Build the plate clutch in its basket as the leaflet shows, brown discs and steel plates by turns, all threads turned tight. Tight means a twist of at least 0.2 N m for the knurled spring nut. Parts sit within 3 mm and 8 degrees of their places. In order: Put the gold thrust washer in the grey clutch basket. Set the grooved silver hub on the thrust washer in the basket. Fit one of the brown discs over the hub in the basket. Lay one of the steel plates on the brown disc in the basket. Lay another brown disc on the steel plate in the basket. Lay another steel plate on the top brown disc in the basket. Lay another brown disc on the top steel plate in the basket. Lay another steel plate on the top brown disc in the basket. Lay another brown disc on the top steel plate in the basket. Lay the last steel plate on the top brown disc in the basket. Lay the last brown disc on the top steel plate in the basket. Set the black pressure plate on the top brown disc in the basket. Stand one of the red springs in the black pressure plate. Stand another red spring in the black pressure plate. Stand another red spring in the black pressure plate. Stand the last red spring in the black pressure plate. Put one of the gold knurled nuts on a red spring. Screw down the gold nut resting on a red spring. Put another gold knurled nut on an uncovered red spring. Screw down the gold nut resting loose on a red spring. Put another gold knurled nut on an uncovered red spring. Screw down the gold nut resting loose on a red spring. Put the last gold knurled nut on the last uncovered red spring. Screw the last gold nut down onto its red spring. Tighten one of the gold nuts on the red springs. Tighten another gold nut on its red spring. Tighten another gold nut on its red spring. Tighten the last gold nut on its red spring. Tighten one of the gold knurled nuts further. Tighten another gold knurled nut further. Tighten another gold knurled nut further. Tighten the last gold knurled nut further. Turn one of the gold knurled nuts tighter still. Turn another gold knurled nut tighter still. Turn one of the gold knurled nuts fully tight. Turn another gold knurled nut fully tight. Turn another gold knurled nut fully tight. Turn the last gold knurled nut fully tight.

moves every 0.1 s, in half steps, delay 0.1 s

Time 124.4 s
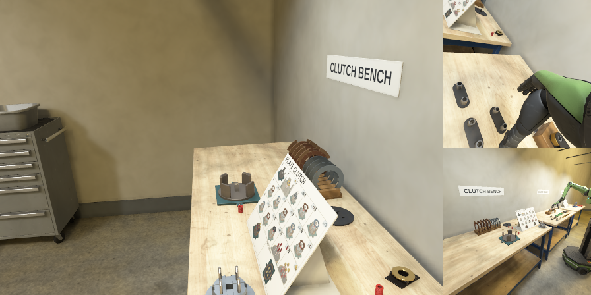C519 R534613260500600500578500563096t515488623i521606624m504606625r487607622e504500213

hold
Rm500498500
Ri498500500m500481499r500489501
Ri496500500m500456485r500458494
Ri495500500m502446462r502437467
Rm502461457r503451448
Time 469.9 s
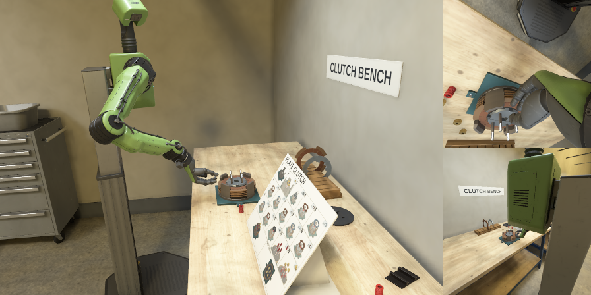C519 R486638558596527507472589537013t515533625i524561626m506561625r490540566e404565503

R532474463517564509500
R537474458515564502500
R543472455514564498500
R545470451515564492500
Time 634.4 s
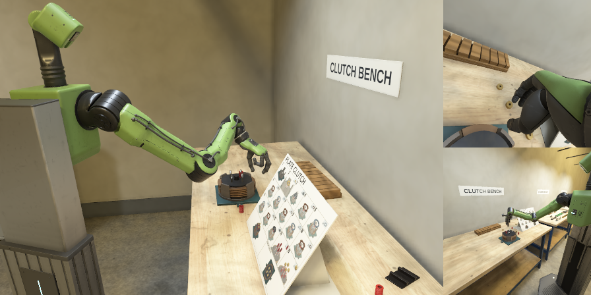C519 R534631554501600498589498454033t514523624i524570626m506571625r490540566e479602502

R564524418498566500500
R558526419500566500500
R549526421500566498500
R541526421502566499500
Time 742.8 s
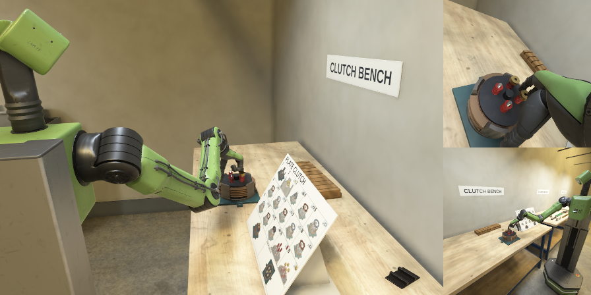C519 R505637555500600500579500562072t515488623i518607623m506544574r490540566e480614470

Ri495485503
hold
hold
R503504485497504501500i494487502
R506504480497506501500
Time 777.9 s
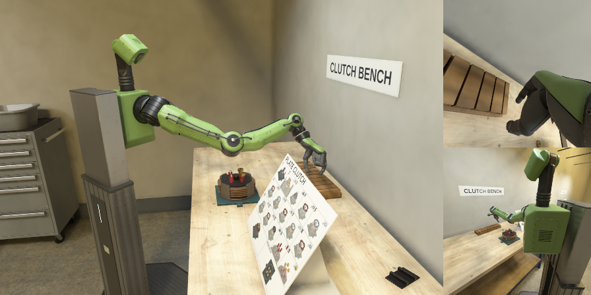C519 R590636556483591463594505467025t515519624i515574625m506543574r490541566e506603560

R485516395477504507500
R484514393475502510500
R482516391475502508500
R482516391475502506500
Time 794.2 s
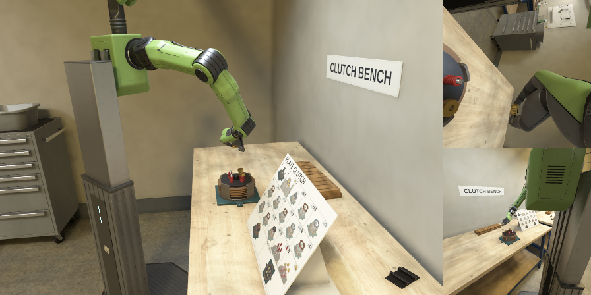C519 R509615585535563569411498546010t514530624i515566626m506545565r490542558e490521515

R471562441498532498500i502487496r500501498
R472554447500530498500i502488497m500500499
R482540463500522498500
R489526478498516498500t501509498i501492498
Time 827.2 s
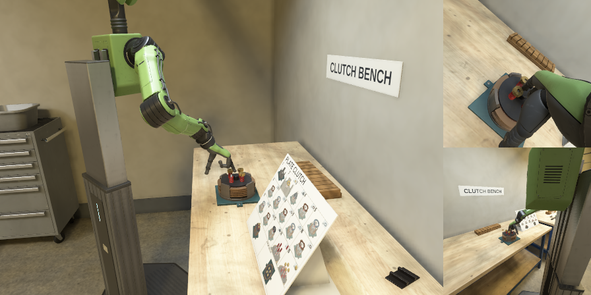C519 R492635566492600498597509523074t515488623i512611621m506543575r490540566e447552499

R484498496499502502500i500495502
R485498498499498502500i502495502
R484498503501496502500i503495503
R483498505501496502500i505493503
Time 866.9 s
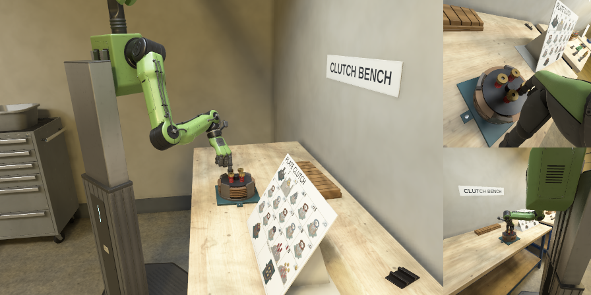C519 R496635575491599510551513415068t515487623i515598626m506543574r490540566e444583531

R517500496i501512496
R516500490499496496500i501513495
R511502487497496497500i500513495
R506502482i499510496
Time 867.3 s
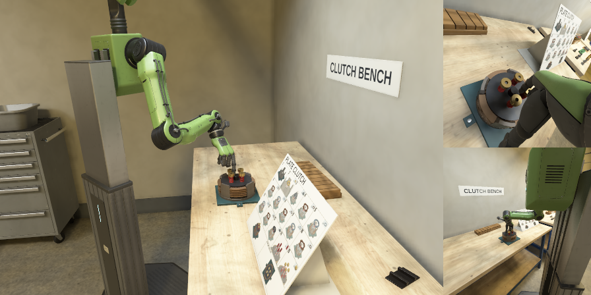C519 R499635575493599510554512417071t515488623i517604624m506543574r490540566e446582531

R502500483i499504498
R498500484498500499500i499498501
R497500486498500499500i499495503
R495500487i499494503
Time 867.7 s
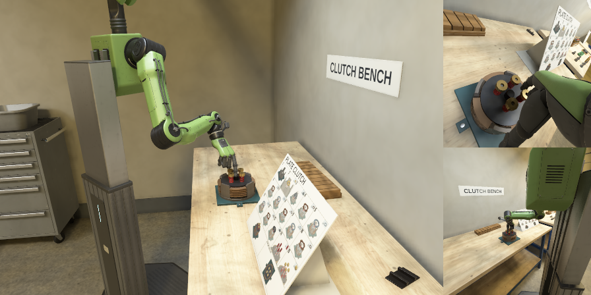C519 R499635572494600508555510417075t515488623i516611621m506543574r490540566e446581528

Ri499494502
R495500495500502500500i498494502
hold
Ri497495501
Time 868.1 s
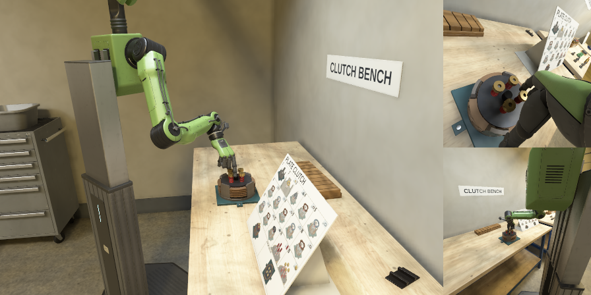C519 R499635570494600507555509417073t515488623i517608623m506543574r490540566e446580527

R496500501i497494501
hold
Ri497494501
R491500498i497493502
R486500495500504500500i497491502
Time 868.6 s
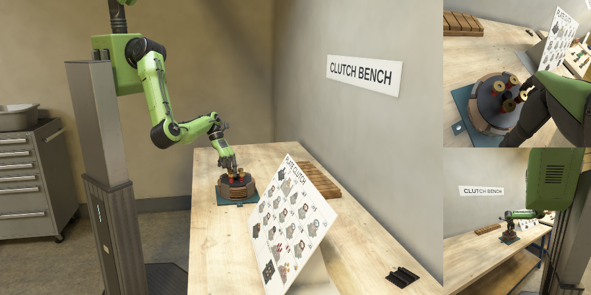C519 R499635570494600507555509417072t515488623i516607623m506543574r490540566e446580527

R482500494i497488503
R479500499500506502500i497486503
R481498505i497484504
R482496511502506501500i499484504
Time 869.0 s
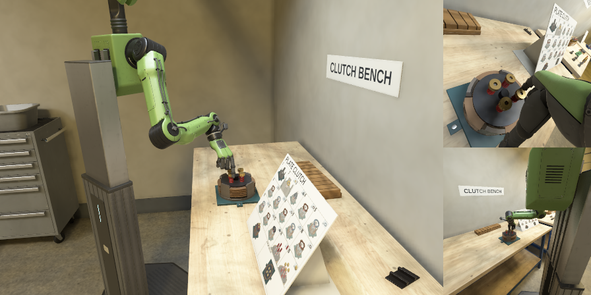C519 R497635569494600507553509416073t515488623i514607622m506543574r490540566e445579525

R487498516502504501500
R493498520503504503500i503489503
R499498521i504493502
R503498520504500501500i504497501
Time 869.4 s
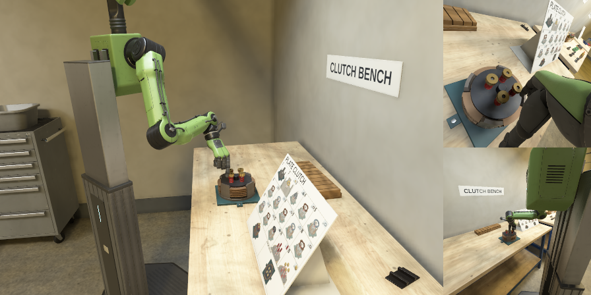C519 R493635570493599508549511414066t515488623i511595626m506543574r490540566e443581527

R504500517i504500501
R506500515502500501500i503503500
R507500513500498502500i500511498
R509500512500496500500i499512497
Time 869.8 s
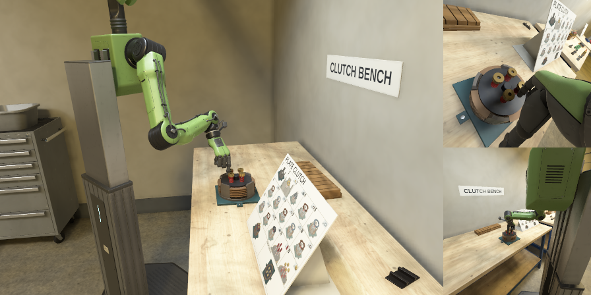C519 R494635574492599510549513414066t515487623i516592627m506543574r490540566e444582530

R512500507500496500500i499510497
R515500502500496498500i500510497
R516500496500494498500i500511497
R516500492500494498500i501512496
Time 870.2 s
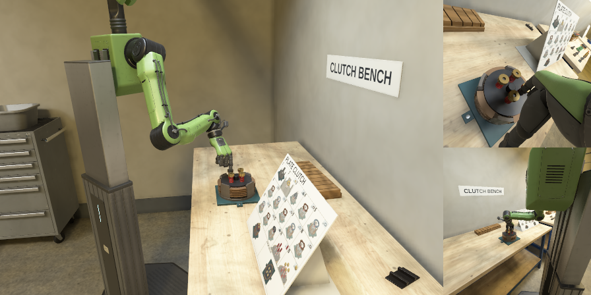C519 R496635576492599510551513415068t515487623i514598626m506543574r490540566e445583531

R514500488498496499500i501513495
R508500484497498497500i500511495
R504500483i499511495
R500500484498500499500
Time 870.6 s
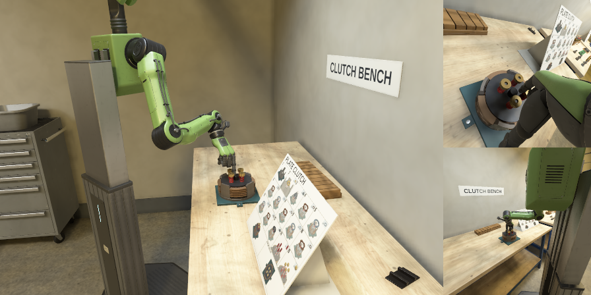C519 R499635574493599509554512417072t515488623i517606624m506543574r490540566e446582530

R496502484498500499500i498506497
R494502483498502499500
R490500486i497502499
R487500489498504500500i497500499
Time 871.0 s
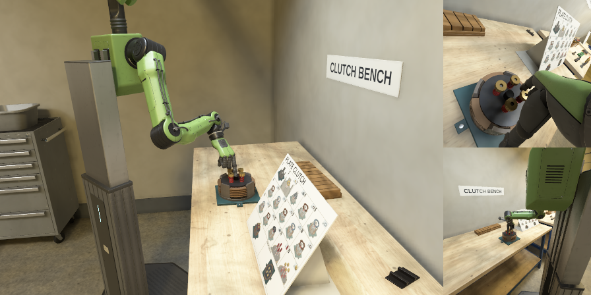C519 R499635571494600508555510417074t515488623i517611622m506543574r490540566e446580527

R484500494i498498500
R484500500500504502500i499497501
R486498503i499496502
R487498507502504501500i500494503
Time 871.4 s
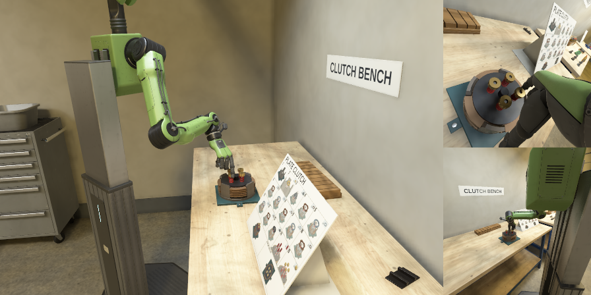C519 R496635569494600507553509415075t515488623i514612620m506543574r490540566e445579526

R485494506502504501500i501492503
R483488504i501490504
R489480499500498498500i502490504
R504474491497494497500i502493502
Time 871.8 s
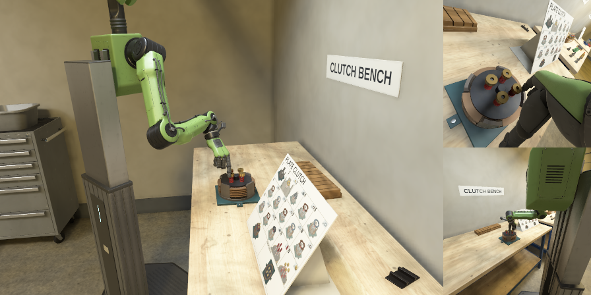C519 R493634570493599508550510414073t515488623i513608622m506543574r490540566e443580526

R523478478492490494500
R540490463489488490500i500502499
R544496460489488490500i500505499
R535498468492490492500
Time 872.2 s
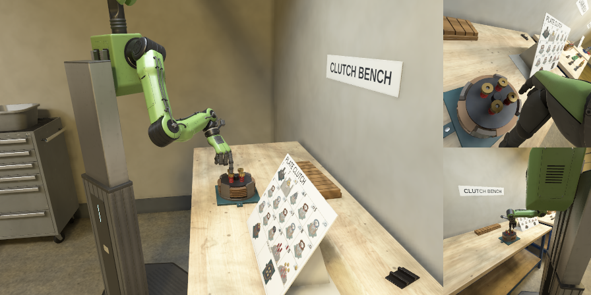C519 R497630565498600503556504417070t515488623i515601624m506543574r490540566e447575521

R520498483
R508498492
R501498498
R500498500500500500500
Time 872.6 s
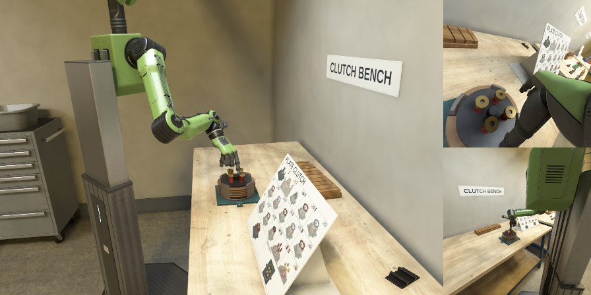C519 R502630561502600499560499420072t515488623i515606624m506543574r490540566e450571517

hold
hold
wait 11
R483502513503504503500
R463506526508510506500
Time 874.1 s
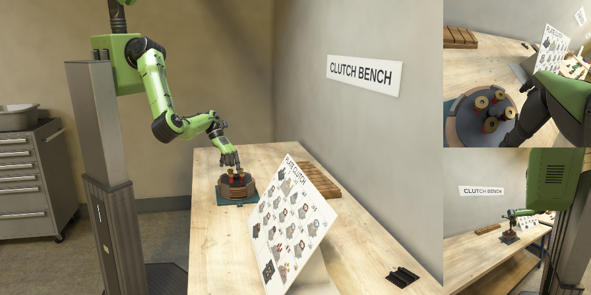C519 R503630561502600499560498420072t515488623i515606624m506543574r490540566e450571517

R453506534509512510500
R455510534509512510500
R473520525508510508500
R491530515505508505500
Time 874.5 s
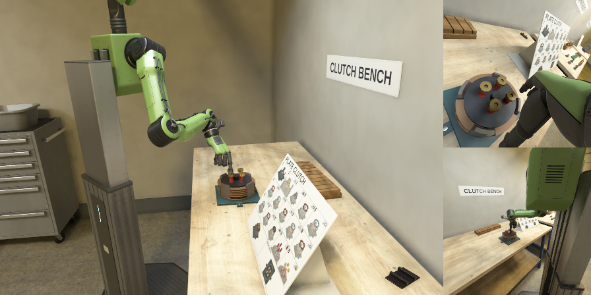C519 R494631567496600505553506416072t515488623i515606624m506543574r490540566e445577522

R501522514503506503500
R503506522503504503500
R504498526503502503500
R506498523
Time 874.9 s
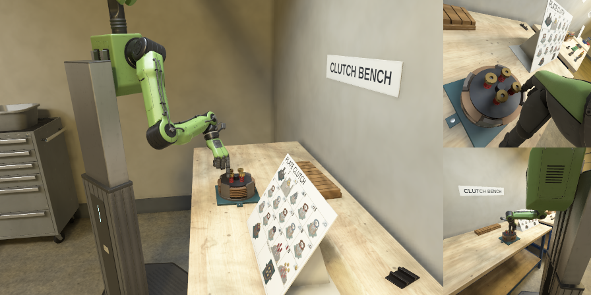C519 R493635570493599508549511413073t515488623i514608623m506543574r490540566e443580527

R509498520504498499500i503496502
R513498519504496499500i505496502
R517498518502494500500
R520500514502492500500i508498502
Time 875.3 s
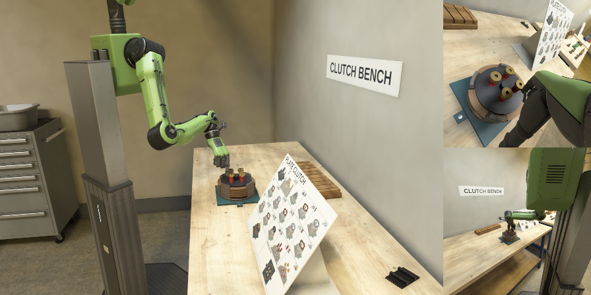C519 R493634573492599510548513413072t515488623i510606623m506543574r490540566e443582530

R524502513
R527504508501490498500i509504500
R522504499500490498500i506507498
R514500490i503507497
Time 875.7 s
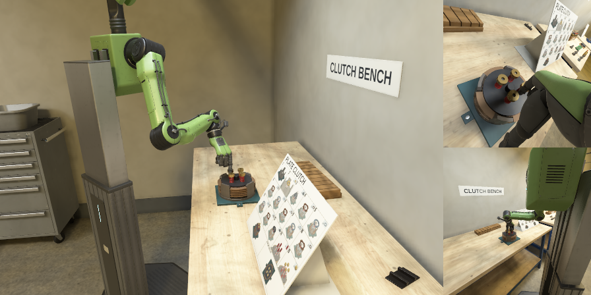C519 R497635576492599510551513415069t515488623i517600626m506543574r490540566e445583531

R507500488498496499500i498504498
R505500488498496499500i496504498
R503500489497498497500
R500500485
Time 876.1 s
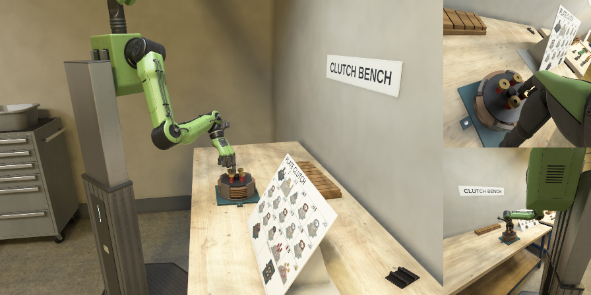C519 R499635574493599509554511417070t515488623i519601625m506543574r490540566e446582530

R496502483i496507497
R489502480498502499500i496508497
R485500483i495508496
R482500486498504500500i495506497
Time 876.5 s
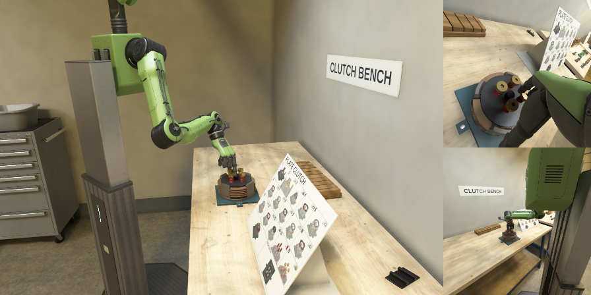C519 R499635571495600508555510417071t515488623i519604625m506543574r490540566e446580527

R479500491499506502500i494502498
R479500497i494500499
R478500503500506502500i494497500
R482500509502506501500i496495501
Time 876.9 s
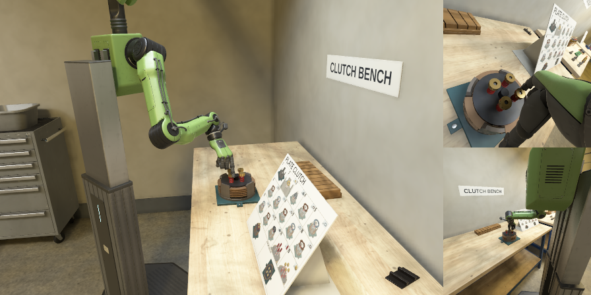C519 R497635569494600507553509416075t515488623i515612621m506543574r490540566e445579526

R487500514502506501500i499495502
R492500516502504501500i502497502
R497500519503504503500i503497501
R501498520i504497502
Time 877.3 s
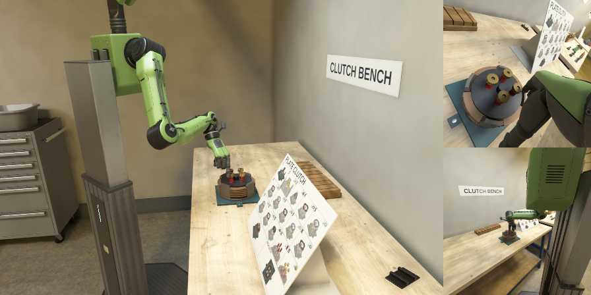C519 R494635570493599508550511414073t515488623i510607622m506543574r490540566e443580527

R505498521504500501500i505496502
R509498520i506494503
R516498521504494499500i507492504
R519500520i508492504
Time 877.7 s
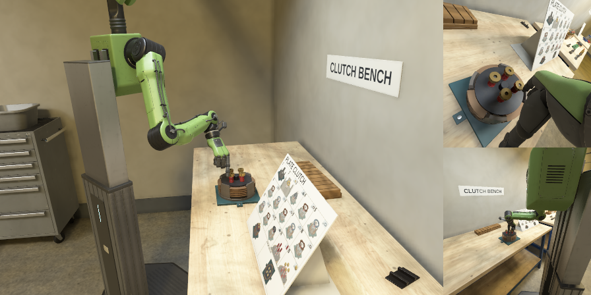C519 R493635573492599510548512413074t515488623i510609621m506543574r490540566e443582530

R523500519502492500500i509492504
R529502516501488498500i510493504
R533502515i511494503
R534502514503486495500i512495503
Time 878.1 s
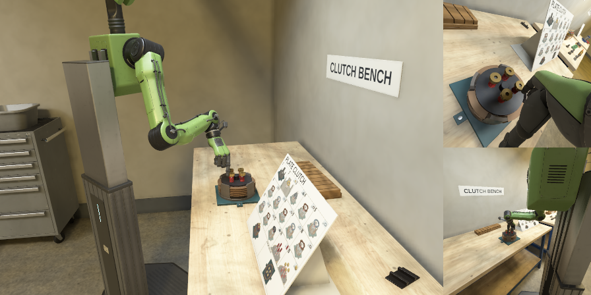C519 R494634573491599508548511413071t515488623i510605623m506543574r490540566e444583531

R536504514i512497502
R535506510503484495500i513499502
R535508508i514502501
R533508506i515506500
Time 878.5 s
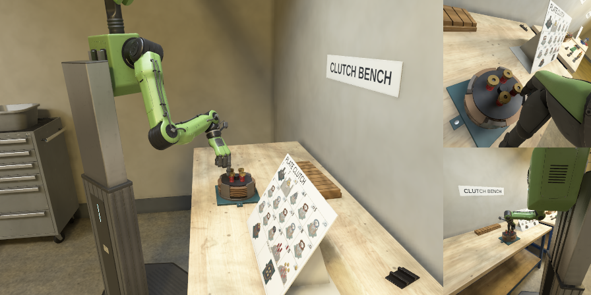C519 R495634571493600507549509413068t515488623i511597626m506543574r490540566e446582530

R528508505503488497500i516510498
R523510502i517513497
R519510501i518517496
R513508501504490499500i519520495
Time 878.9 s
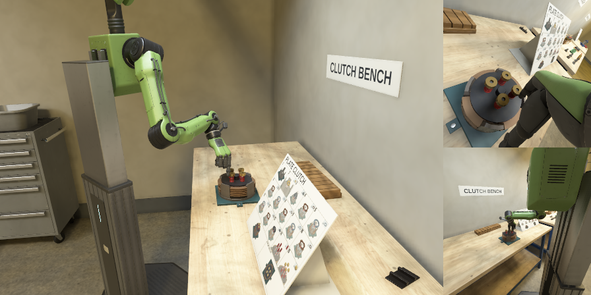C519 R495634569494600506550508414065t515487623i512591627m506543574r490540566e446580527

R509508504504494499500i519522493
R508508508504496501500i518522492
R503504512i515509495
R489500515502498501500i506503498
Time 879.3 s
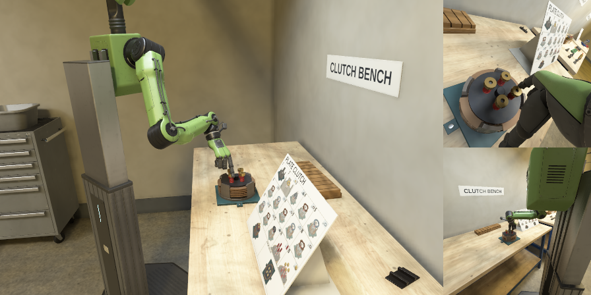C519 R496635568494600507550509414076t515487623i528613621m506543574r490540566e445580526

R483498515502500501500i499501499
R487498514502502501500i495497501
R494498516502502501500i491492504
R497500519503502503500i489489506
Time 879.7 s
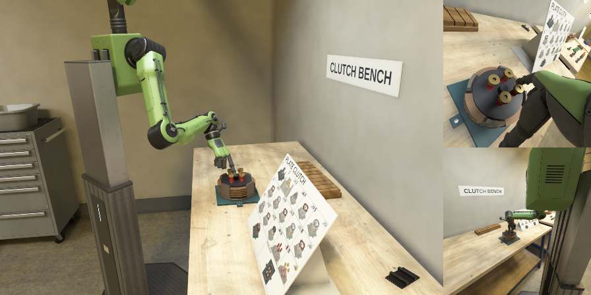C519 R494635571493599508550511414079t515488623i534619617m506543574r490540566e444581527

R497500521i489485507
R495500520502500501500i489482508
R493500514i489478509
R489500507i488476509
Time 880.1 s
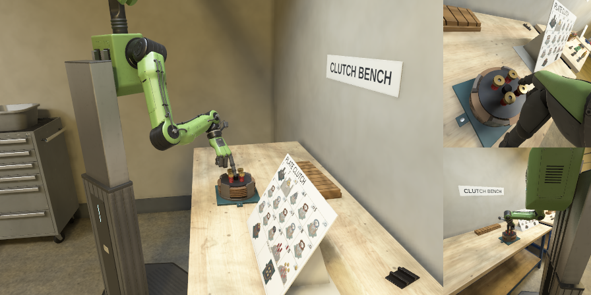C519 R496634574492599510550512414079t515488623i528619618m506543574r490540566e444582530

Ri487480505
Ri488487502
Ri493497500
Ri499510498
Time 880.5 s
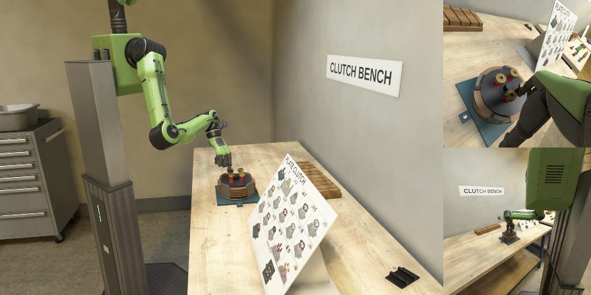C519 R495634574492599510550513415065t515488623i515593627m506543574r490540566e444582530

Ri502512497
R503500505500500500500i502510497
R510500506500498500500i503510497
R514500505500496500500i502511497
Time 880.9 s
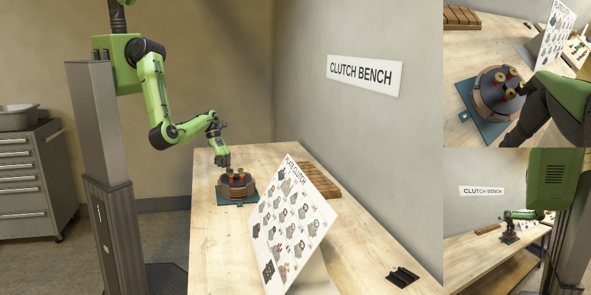C519 R494634575492599510550513414068t515487623i514598626m506543574r490540566e444583530

R517500502500494498500i502512496
R518502498i502513496
R517502494500496498500i503514495
R514502488498496499500i502515494
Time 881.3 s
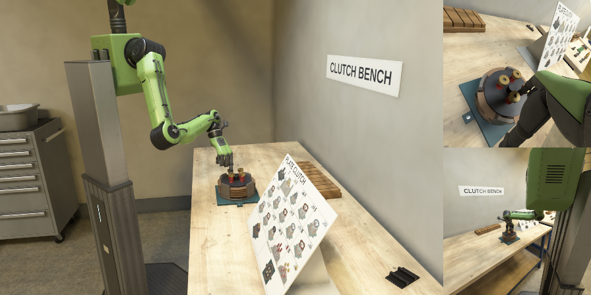C519 R497635576492599510552513416069t515488623i515599626m506543574r490540566e445583531

R510502483498496499500i500512495
R506500482497498497500i499509496
R500500484i498505497
R497500486498500499500i498495502
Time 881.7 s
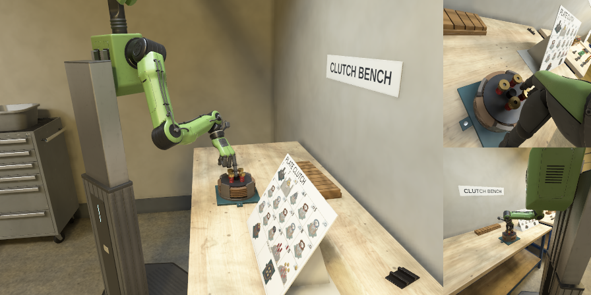C519 R499635573493599508554511417076t515488623i517614621m506543574r490540566e446581529

R495500487498500499500i498492503
R493500487i499492503
R487502489500502500500i498493503
R484500492500504500500i498494502
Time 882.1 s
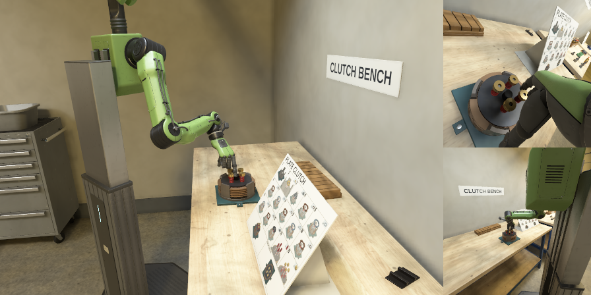C519 R499635570494600507555509417074t515488623i517610622m506543574r490540566e446580527

R481500497500506502500i497493502
R480500503500506502500i497491503
R482500509500506502500i497490503
R484494510502504501500i499488504
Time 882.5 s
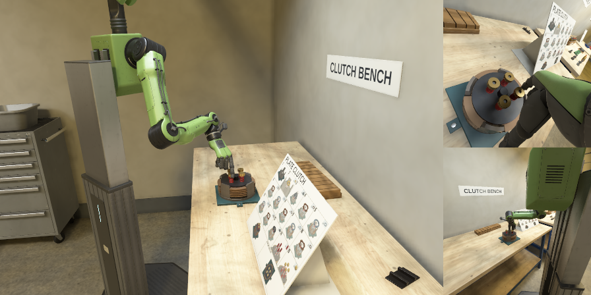C519 R496635569494600507552509415074t515488623i515611621m506543574r490540566e444579526

R484488508i501488504
R490480500500498498500
R500474494497494497500i502494502
R519478479492490494500i502500500
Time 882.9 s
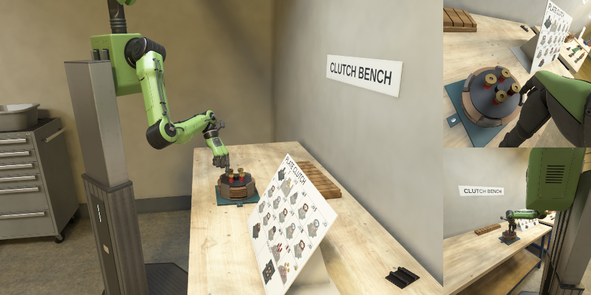C519 R493633569494600508551510414069t515488623i514599625m506543574r490540566e443579525

R538488464489488490500i501506498
R544496460489488490500i500507498
R535498468492490492500
R522498482i500503499
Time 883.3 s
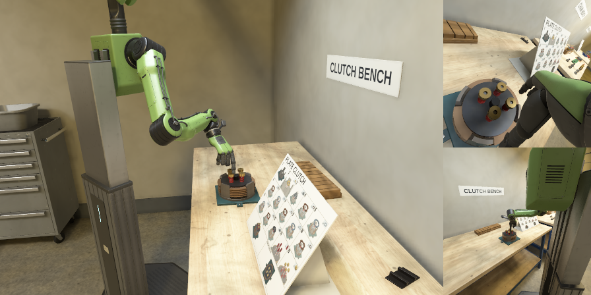C519 R499630563499600501558501418071t515488623i515603624m506543574r490540566e448573519

R508498492497498497500i500501500
R501498498
hold
R500500500500500500500
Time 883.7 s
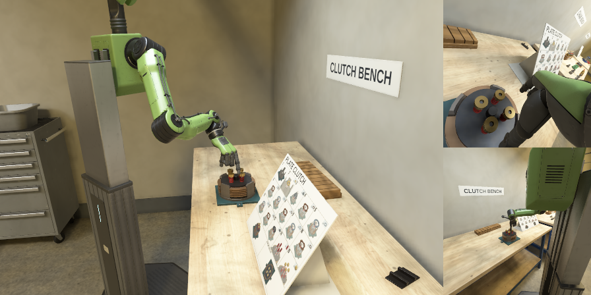C519 R502629560502600499560498420072t515488623i515606623m506543574r490540566e450571517

hold
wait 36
Ri502500500m499500505
Ri505500500m499503523
Ri507501500m499525543
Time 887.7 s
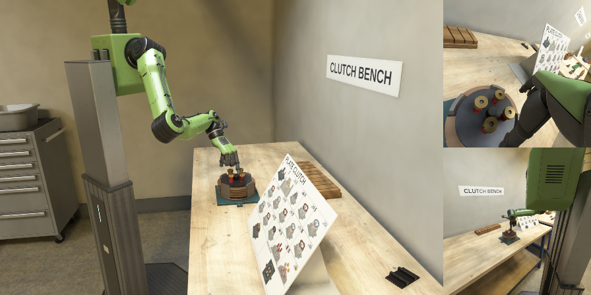C519 R502630560502600499560498420071t515488623i516604624m506543578r490540566e450571517

Ri506503500m500557543
Rm501558525
Ri502502499m502534505
Rm501513499
